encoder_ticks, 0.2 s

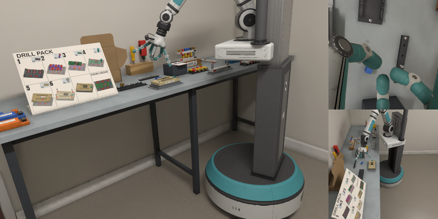R joints -29 17 121 2 17 92, 534 269 955, 36 21 -91, 44 -90 -3, 18, tips 0 -17 133, 112 -36 130, 10 14 133, -10 13 133, -113 -36 129. Torso joints 668. Base. Camera -376 1472 1183, 54 -77 -34, -83 -55 -8
1716,2243,3426,2071,2244,3092,18,0,-17,133,112,-36,130,10,14,133,-10,13,133,-113,-36,129,668,0,0,2048

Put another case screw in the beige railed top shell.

1760,2301,3366,2058,2294,3003,18,0,-17,133,113,-37,129,10,14,133,-10,14,133,-113,-37,129,668,0,0,2048
